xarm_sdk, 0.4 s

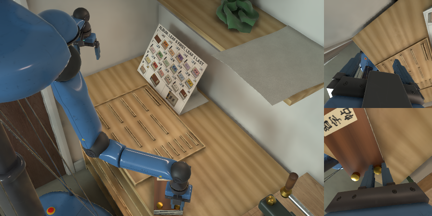R 132 -596 868, 0 0 -100, 27 -96 0, 23. L 596 125 1025, 0 0 -100, 26 -96 0, 94. Base. Camera -534 -852 2136, 63 31 -72, 45 -89 1
right.set_servo_cartesian([131.6, -596.1, 867.6, -179.9, -0.2, 15.7])
right.set_gripper_position(206)
left.set_servo_cartesian([596.4, 125.3, 1025.3, 179.9, -0.1, 15.3])
left.set_gripper_position(850)
base.move(0.0, 0.0, 0.0)

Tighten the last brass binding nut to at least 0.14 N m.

right.set_servo_cartesian([130.9, -596.7, 867.3, -179.9, -0.2, -39.2])
right.set_gripper_position(144)
left.set_servo_cartesian([596.2, 125.0, 1025.5, 179.9, -0.1, 15.3])
base.move(0.0, 0.1, 0.0)
